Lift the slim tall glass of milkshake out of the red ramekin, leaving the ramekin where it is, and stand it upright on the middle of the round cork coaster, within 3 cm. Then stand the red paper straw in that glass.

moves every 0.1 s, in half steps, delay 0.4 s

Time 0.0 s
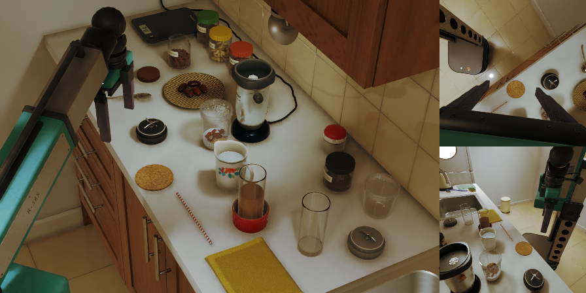C540 R441777604500600500531500595128e434714582

hold
R513500494
R530500486
R555502473500504500500
R577502464500508500494
R594502456500512500500
R601502455500514500496
R601502453500514500500
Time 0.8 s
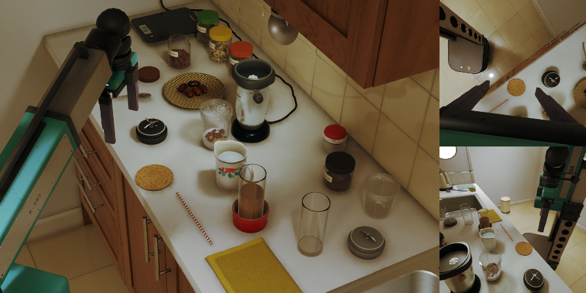C540 R447777601500600500532500595128e439714579

R601502453500512500496
R601502453499512497500
R603502453499514497495
R603504453499514497500
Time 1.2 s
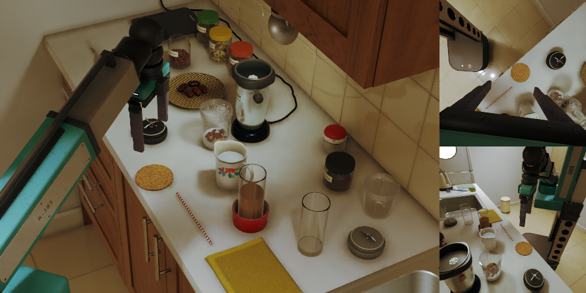C540 R468777592499600500541500591118e457715571

R601504453500514500496
R601502453500512500500
R601502453501512498500
R599502454499512497500
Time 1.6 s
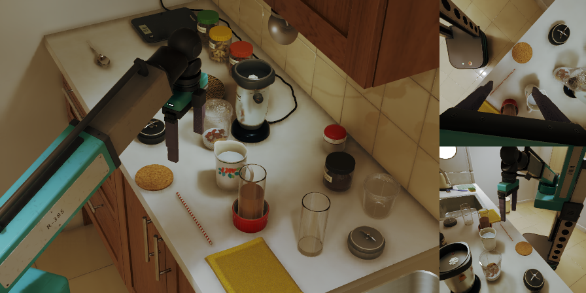C540 R489778582500600500549500587109e475715563

R594504456498510499500
R579502464
R557502472
R533500483501500498500
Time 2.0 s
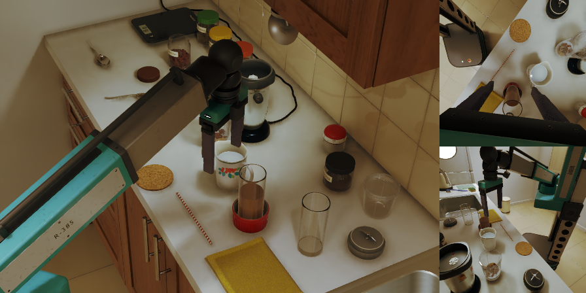C540 R511779572500600500557500582105e494715555

hold
hold
R500502500
R503520497
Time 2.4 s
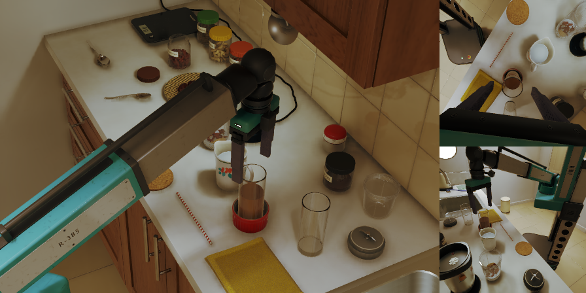C540 R523779567499600500559500581105e505716551

R504542495500500500480
R504566495
R501580496500500500476
R501572498
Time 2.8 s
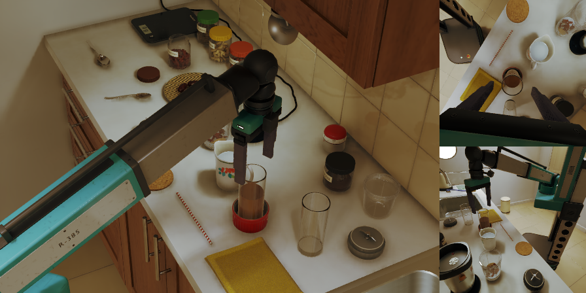C540 R524781566500600500559500581105e506717551

R501550498
R501526498
hold
hold
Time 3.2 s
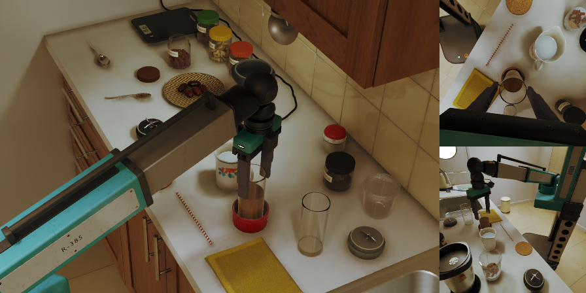C540 R524795566500600500559500581081e506730550

R500498500500500500460
R500500500500500500460
R500500500500500500460
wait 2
R500500500500500500460
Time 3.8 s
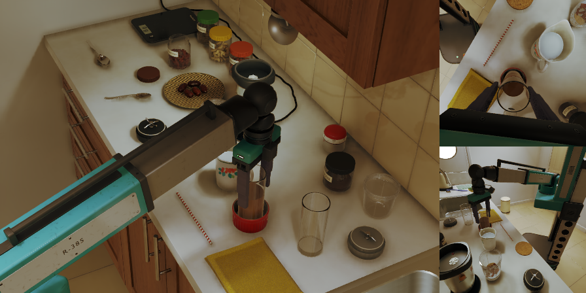C540 R524799565500600500559500581081e506733549

R500500500500500500490
R500500500500500500490
R500500500500500500490
hold
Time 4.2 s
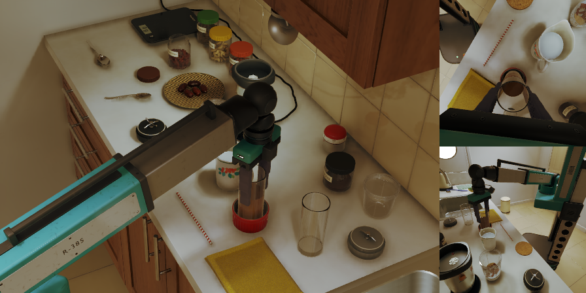C540 R524799565500600500559500581062e506733549

hold
hold
hold
R500484500
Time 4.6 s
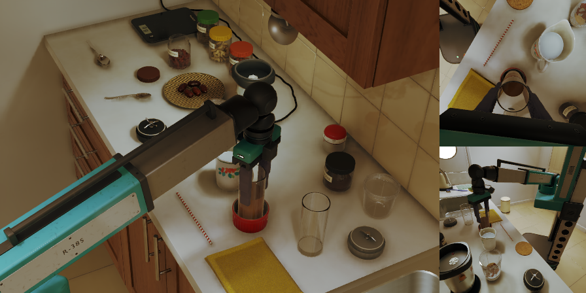C540 R524799565500600500559500581062e506733550

R500466500
R499440502
R493420502
R475416513500502500500
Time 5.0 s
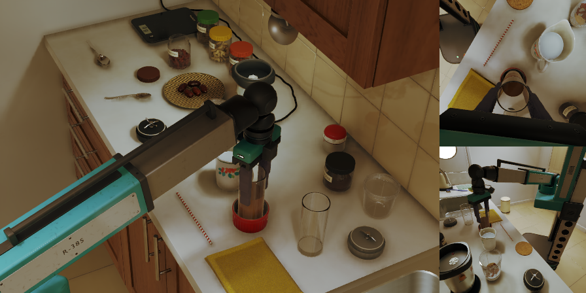C540 R524798565500600500559500581062e506732550

R452424525500504500500
R433442537500506500500
R422460546500508500500
R417478549500510500500
